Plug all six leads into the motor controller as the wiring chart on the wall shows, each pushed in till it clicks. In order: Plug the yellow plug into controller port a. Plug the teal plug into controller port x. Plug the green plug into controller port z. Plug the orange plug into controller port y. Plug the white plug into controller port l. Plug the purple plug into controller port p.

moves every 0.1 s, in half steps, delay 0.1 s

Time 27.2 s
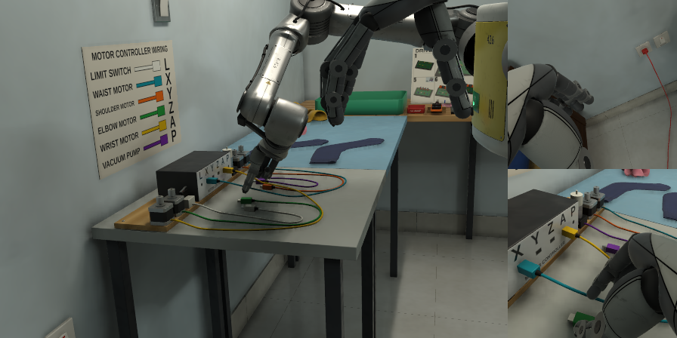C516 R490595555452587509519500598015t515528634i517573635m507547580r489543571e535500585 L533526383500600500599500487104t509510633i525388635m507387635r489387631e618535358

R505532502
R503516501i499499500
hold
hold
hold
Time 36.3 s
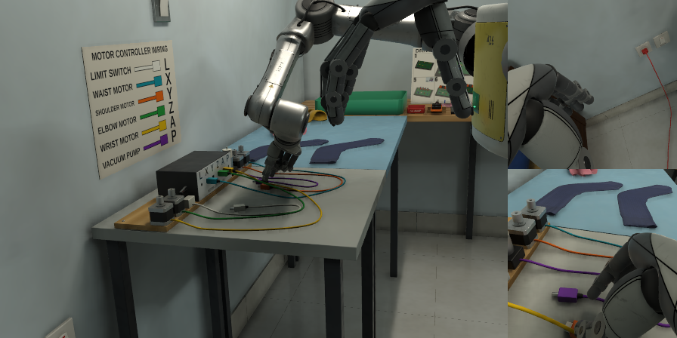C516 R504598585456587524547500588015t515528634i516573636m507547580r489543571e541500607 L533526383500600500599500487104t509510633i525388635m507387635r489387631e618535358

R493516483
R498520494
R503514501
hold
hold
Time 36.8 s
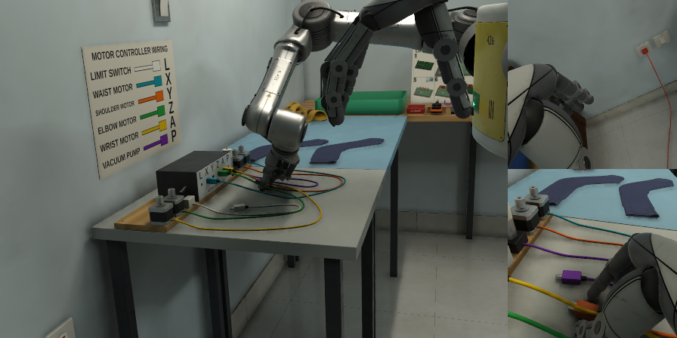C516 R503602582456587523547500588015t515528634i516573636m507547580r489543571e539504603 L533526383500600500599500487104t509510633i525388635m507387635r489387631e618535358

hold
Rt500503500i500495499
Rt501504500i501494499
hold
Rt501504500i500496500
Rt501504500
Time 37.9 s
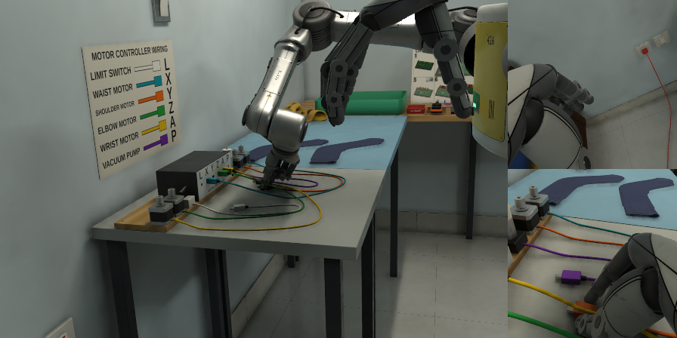C516 R503602582456587523547500588005t516535635i517565636m507547580r489543571e539504603 L533526382500600500599500487104t509510633i525388635m507387635r489387631e618535358

Rt502520493i503481493m500500497r500500497
Rt503527489i505474488m500500496
R510494498t503526489r500500497
R526482490t503526489i505474488m500500497r500500497
R530460488t502523491i504478491m500500497r500500497
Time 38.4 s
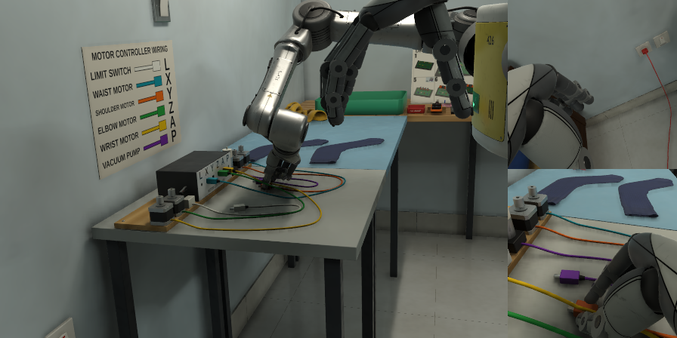C516 R504601582456587523547500588001t516537634i517563635m507547576r489543568e539504603 L533526383500600500599500487104t509510633i525388635m507387635r489387631e618535358

R519434493t501515495i502485495m500500497r500500497
R488424492t502517494i503483494m500500497r500501497
R456436487500496500500t502520493i504480492m500500497r500501497
R429460478500492500500t501518494i503481493m500500497r500501497
R412482474500488500500t501514496i502485495m500500497
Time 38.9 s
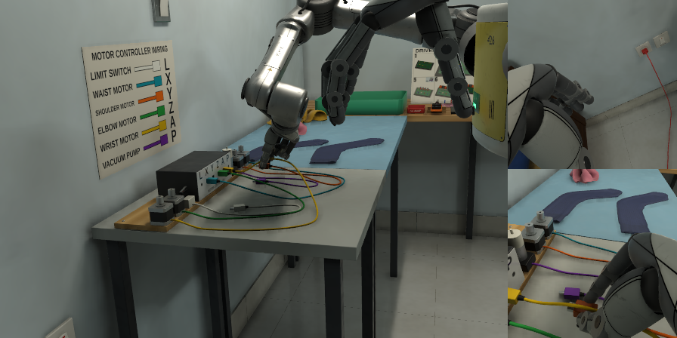C516 R498585577455587522544500590002t516537634i518564635m507547571r489544562e541494602 L533526383500600500599500487104t509510633i525388635m507387635r489387631e618535358

R409500476500488500500t501513496i501486495m500501497r500501498
R416510477501488502500t502517495i503483494
R436520484t502520493i503481492r500502499
R464530495499494503500t502523492i504478491
R486528501t503525490i505475489
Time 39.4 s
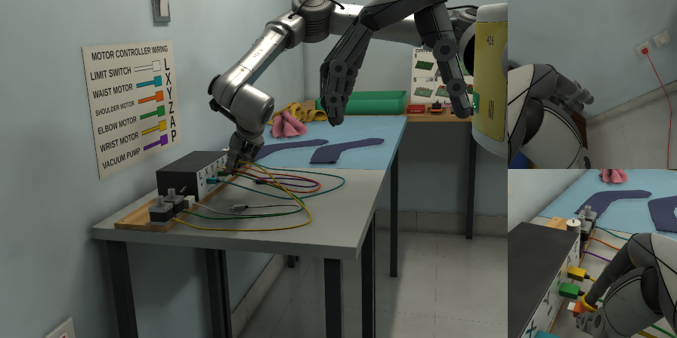C516 R480588572454587519538499593003t516537634i517563635m507548568r489546560e537499594 L533526382500600500599500487104t509510633i525388635m507387635r489387631e618535358

R497514503t503528489i505473488
R501502502t502521493i504480492m500501499
Rt501513496i502488496
Rt501513496i501487496
Rt501513496
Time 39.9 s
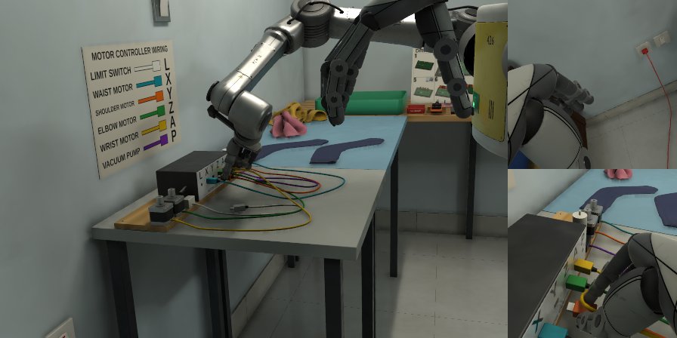C516 R478591572454587518536500593003t516537634i518564635m507549567r489547560e536502593 L533526383500600500599500487104t509510633i525388635m507387635r489387631e618535358

Rt501513496
Rt501513496
R497498503500502500500t501514496
R489498504497506499500t501514496
R487498505t501514496
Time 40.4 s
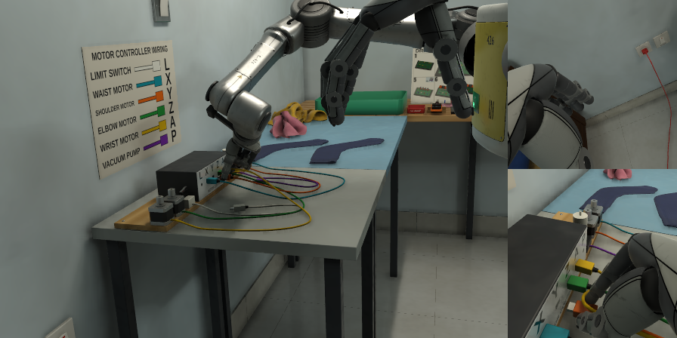C516 R477591573454587518538500592003t516537634i517564636m507549567r489547560e536502592 L533526383500600500599500487104t509510633i525388635m507387635r489387631e618535358

R490498506t501514496i502485495
R493498505t502516495i503483494
R493498505t501514496i502485495
R493500503t502517494i503482493
R493500503t502520493i504479492
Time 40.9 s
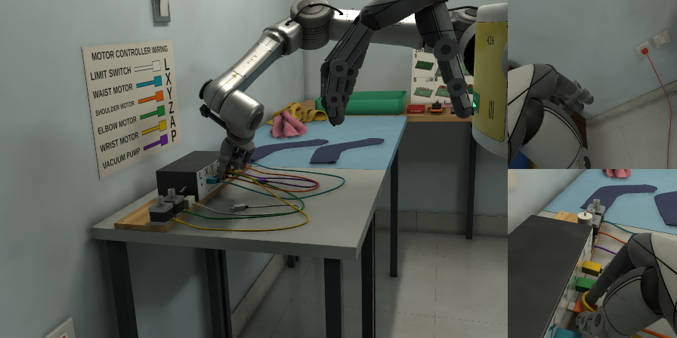C516 R475591573455587518539501592003t516537634i517564636m507549567r489547560e536503592 L533526383500600500599500487104t509510633i525388635m507387635r489387631e618535358

Rt502523491i504476490
Rt503526490i505474489
Rt503528489i504471487
R497500503t503528488
Rt503528488
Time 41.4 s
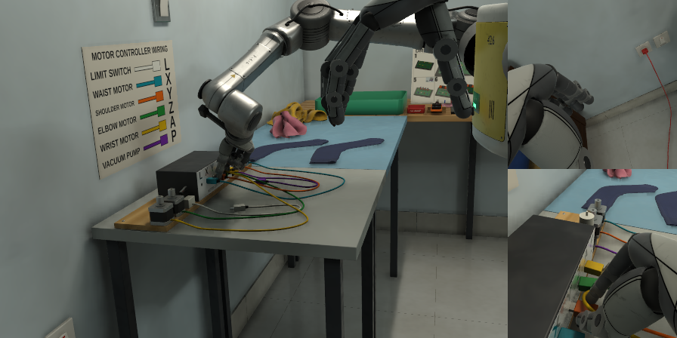C516 R474591573455587518539501592002t516538634i517564636m507549567r489547560e536503592 L533526382500600500599500487104t509510633i525388635m507387635r489387631e618535358

Rt503529487i506470486
R495500504t504534485i507466483
R490502506t504534484i507465482
R486502508t504534484
R482504509t504534484
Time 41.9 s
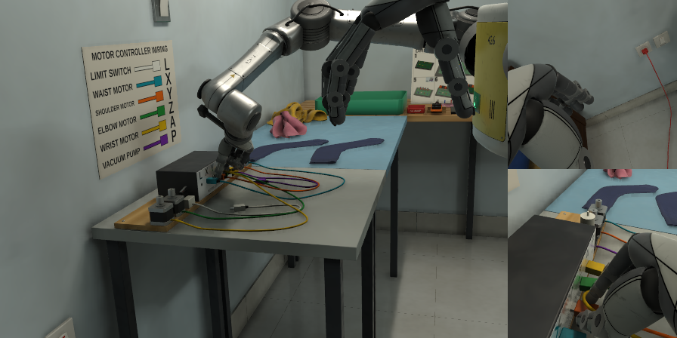C516 R474591574455587518539501592002t517538634i517563636m507549567r489547560e536503592 L533526382500600500599500487104t509510633i525388635m507387635r489387631e618535358

R483504511t504534484
Rt504534484
R493502505t504534484
R500500504t504534484
R503500503t504534484
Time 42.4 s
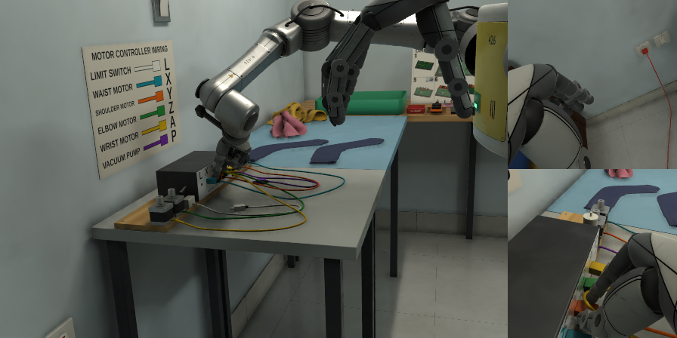C516 R473591574455587518539501592002t517538634i517564636m507549567r489547560e536504591 L533526382500600500599500487104t509510633i525388635m507387635r489387631e618535358

R507498502t504534484
Rt504534484
Rt504534485
R504498500t503527489i505472488
Rt503530487i505470486
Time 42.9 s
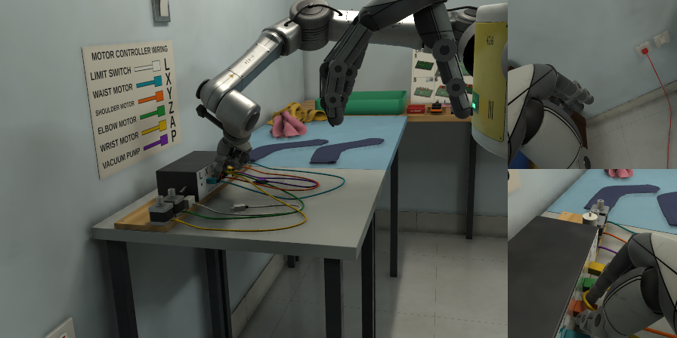C516 R473591574454587518539501592002t516538634i517563636m507549567r489547560e536503592 L533526383500600500599500487104t509510633i525388635m507387635r489387631e618535358

Rt504532486i506468484
R503500501t503526489i505473487m499499502r500499501
R499498503t500510496i501489495m499498506r500498505
Rt499495499i500505499m500500507r500498508
Rt498491500i499509500m500499507r500500508
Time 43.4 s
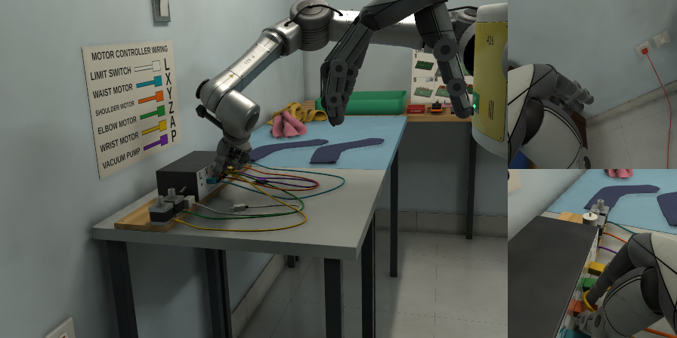C516 R473591574455587518539501592003t516537634i517564635m507547571r489545563e536503592 L533526383500600500599500487104t509510633i525388635m507387635r489387631e618535358

R506484500t498491500i499510500m500500504r500499506
R514464497t499492501i499509501e503472497
R528460478500502500500i499508501m500500502r500499502
R544466453500504500500t500499501i500502501m500500502
R557486432500504500500t500501500i500498500m500500502
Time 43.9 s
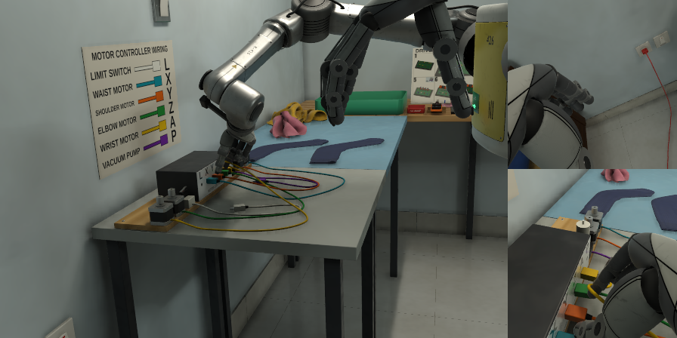C516 R477585571455587519539501592019t515527634i516576636m507547577r489544571e537498591 L533526383500600500599500487104t509510633i525388635m507387635r489387631e618535358

R564500421502504499500t500502500m500500502
R565510414502504499500i500495499m500500502
R564510412500504500500i500495499
R562510417500504500500i500496499
R557508426502504499500e496504429
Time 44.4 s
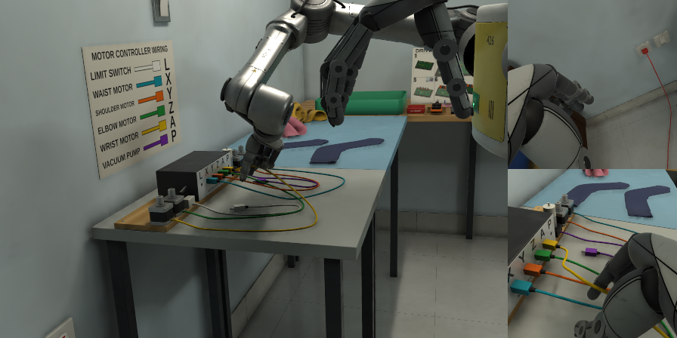C516 R493586549455587521542501591015t515528634i516573635m507547580r489544571e535499580 L533526382500600500599500487104t509510633i525388635m507387635r489387631e618535358

R547508440500504500500i500500501e500494434
R535506458i500501501e501498452
R521502477i500501500
R510500492
R503500501500500500500
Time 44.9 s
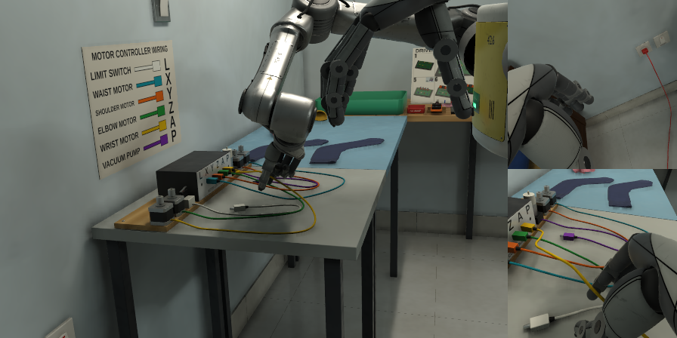C516 R502587537455587522544500590015t515528634i516573635m507547580r489544571e534498567 L533526383500600500599500487104t509510633i525388635m507387635r489387631e618535358

hold
R503498501
hold
R497500503500494500500
R490504508500486500500
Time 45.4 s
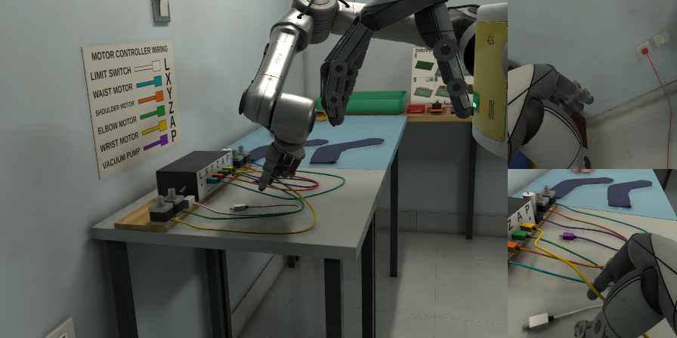C516 R502588537455587522543500590015t515528634i516573635m507547580r489544571e534498567 L533526382500600500599500487104t509510633i525388635m507387635r489387631e618535358

R484508513500478500500
R478510515500470500500
R474512517500466500500
R474512517500466500500
R474512517500466500500
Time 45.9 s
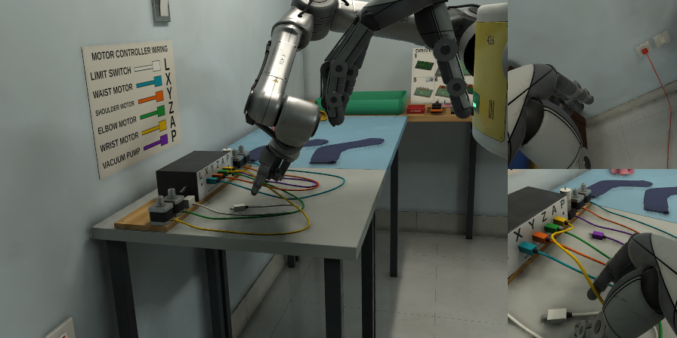C516 R495591540451587509518499598015t515528634i516573635m507547580r489544571e535496571 L533526383500600500599500487104t509510633i525388635m507387635r489387631e618535358

R474510517500466500500
R474510517498466501500
R474512517498466501500
R478520515500472500500
R485530510500480500500
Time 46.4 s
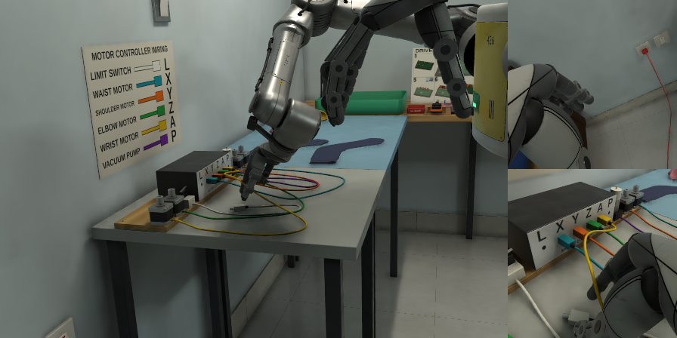C516 R488595543451587494488500599015t515528634i516573635m507547580r489544571e535495578 L533526383500600500599500487104t509510633i525388635m507387635r489387631e618535358

R491534506
R499532503499496503500
R503520501
R505508502500500500500
hold
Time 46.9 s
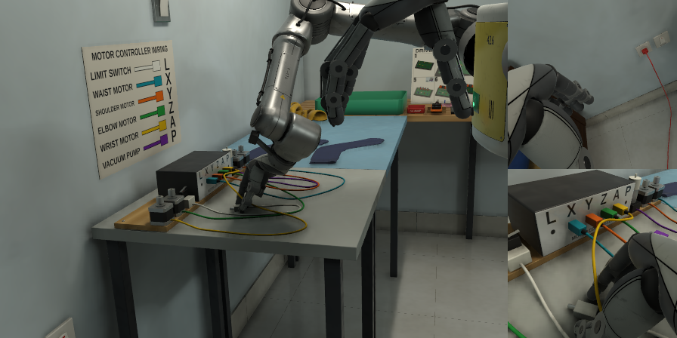C516 R486602543450586491483500599015t515529634i516573635m507547580r489544571e534499578 L533526382500600500599500487104t509510633i525388635m507387635r489387631e618535358

hold
Rt500501500
Rt501504500i500497500
Rt501505500i500496500
R501502502t501505500i500496500
Rt501505500i500496500
Rt501505500i500496500
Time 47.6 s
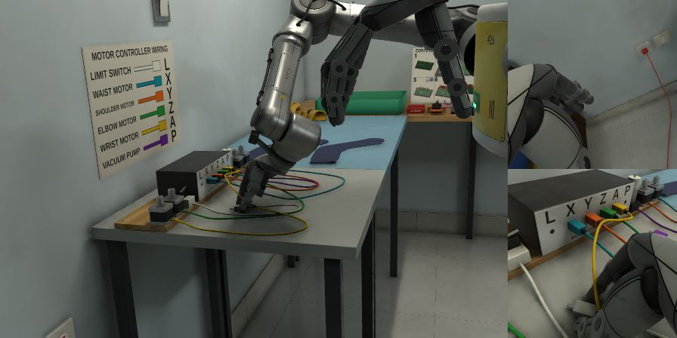C516 R486602543451587491483500599009t516532634i517569635m507547580r489544571e534499578 L533526382500600500599500487104t509510633i525388635m507387635r489387631e618535358

Rt501505500i501495500
Rt501505500i501495500
Rt500502500i500498500
Rt502514496i502487496m500500499r500500498
Rt503525491i504477491m500500496r500500497
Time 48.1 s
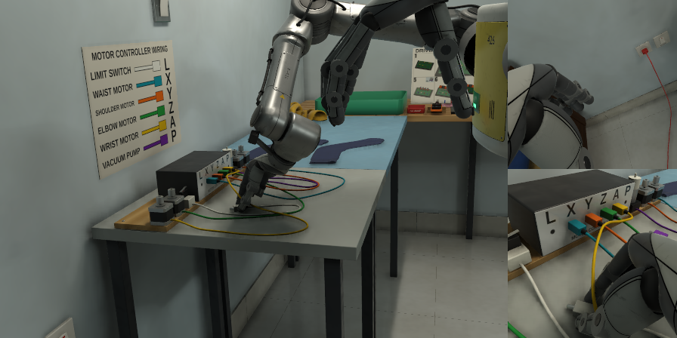C516 R486602543451587491483500599004t516535635i517565636m507547580r489544571e534499578 L533526382500600500599500487104t509510633i525388635m507387635r489387631e618535358

Rt503531487i505471487r500500497
Rt503530488m500500497r500500497
R503484503t503529488m500500497r500500497
R503462503t503529488m500500497r500500497
R501436502500502500500t503525491i503477490m500500497r500500497
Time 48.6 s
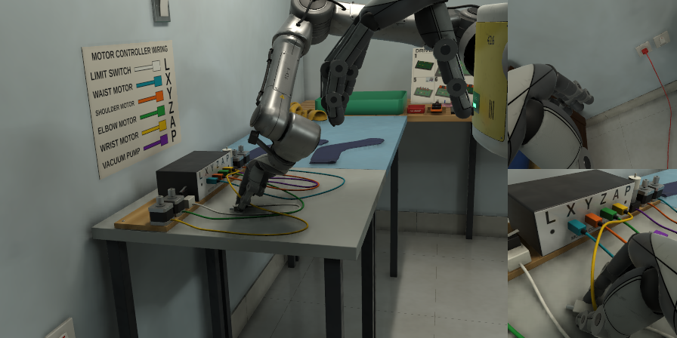C516 R486600544451587492483500599001t516538634i518563636m507547575r490544566e535497579 L533526383500600500599500487104t509510633i525388635m507387635r489387631e618535358

R498420505500506500500t501516495i501485495m500500497r500501497
R491430510500516500500t502516495m500500497r500501497
R482458520500528500500t502520493i502481493m500500497r500501497
R475484523500534500500t503523492i504478491m500500497
R472496526500536500500t503526490i505475489m500501498r499501498
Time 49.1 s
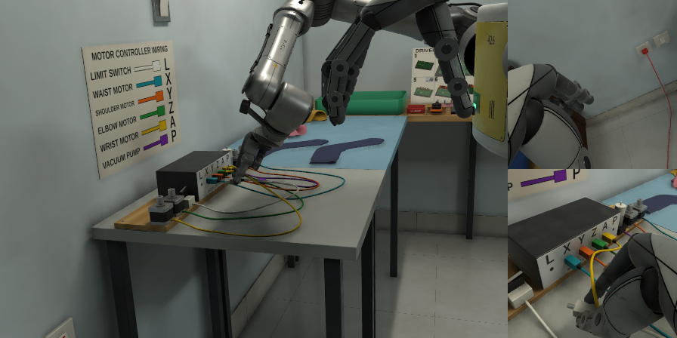C516 R484585546450587497495500600002t516537635i517564636m507547570r489545562e537489581 L533526383500600500599500487104t509510633i525388635m507387635r489387631e618535358

R474498525500536500500t503528489i504472488m500501498r499502499
R476498527501536502500t504530488i506471487
R475502525501534502500t504530488
R475510523501530502500t503530488
R479522519501520502500t504530487
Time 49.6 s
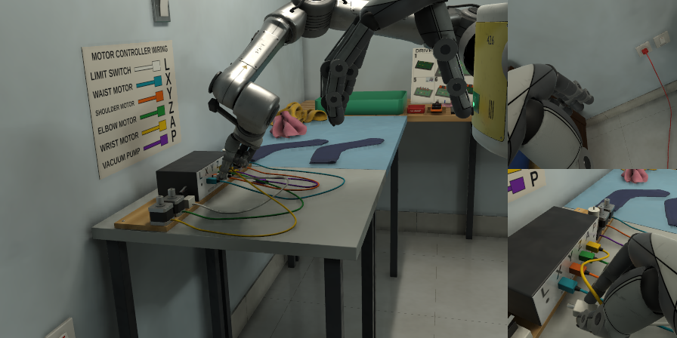C516 R476586554453587515530500595002t516538635i517564636m507548567r489547560e534498577 L533526383500600500599500487104t509510633i525388635m507387635r489387631e618535358

R487532511500510500500t504530487
R494526507t504530487
Rt503525490i505475489
R503500501t502517494i503483494
Rt502515495i503485495
